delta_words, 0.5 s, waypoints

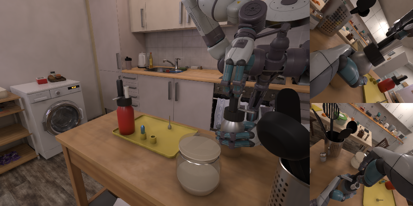R 261 161 530, 1 100 -1, -71 0 -70, 18, tips 22 37 153, 30 73 154, 5 75 155. L 237 327 558, -93 8 35, 36 0 93, 43, tips 21 -22 152, 30 -88 154, 6 -82 153. Base. Camera 409, -1 34 94, 100 3 0

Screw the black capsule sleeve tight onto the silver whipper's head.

R left 5 down 1 near 3 cw 61 tipleft 1 close 15t501511497i500493498m501495498 L left 1 down 3 near 2 tipaway 0 close 15t500486499i499510498m500500500 B500500500
